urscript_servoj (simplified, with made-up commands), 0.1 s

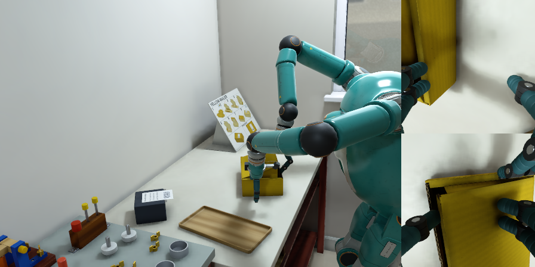R joints 135 26 -124 117 78 -32 117, 396 34 102, 28 17 -94, 95 5 30, 63, tips 0 -39 140, 12 40 141, -12 42 141. L joints 83 67 -82 108 96 -51 -30, 457 136 68, 6 -40 -92, -8 91 -40, 92, tips 0 55 145, 12 -54 146, -12 -53 147. Torso joints 468. Base. Camera 393 1382 693, 20 -93 -30, -98 -18 -7
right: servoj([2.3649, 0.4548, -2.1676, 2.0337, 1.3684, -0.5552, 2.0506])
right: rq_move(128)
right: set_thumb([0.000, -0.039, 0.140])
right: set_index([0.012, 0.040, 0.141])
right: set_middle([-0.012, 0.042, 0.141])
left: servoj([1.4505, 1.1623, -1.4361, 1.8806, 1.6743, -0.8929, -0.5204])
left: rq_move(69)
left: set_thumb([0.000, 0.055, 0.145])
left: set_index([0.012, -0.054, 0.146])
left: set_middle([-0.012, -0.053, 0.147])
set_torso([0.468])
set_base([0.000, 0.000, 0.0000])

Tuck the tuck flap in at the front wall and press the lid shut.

right: servoj([2.3735, 0.4653, -2.1577, 2.0459, 1.4300, -0.5531, 2.0059])
right: rq_move(161)
right: set_thumb([0.000, -0.035, 0.140])
right: set_middle([-0.012, 0.038, 0.141])
left: servoj([1.4649, 1.1321, -1.4672, 1.8662, 1.6282, -0.9289, -0.4759])
left: rq_move(99)
left: set_thumb([0.000, 0.056, 0.145])
left: set_index([0.012, -0.027, 0.146])
left: set_middle([-0.012, -0.049, 0.148])
set_torso([0.467])
set_base([0.000, 0.000, 0.0001])
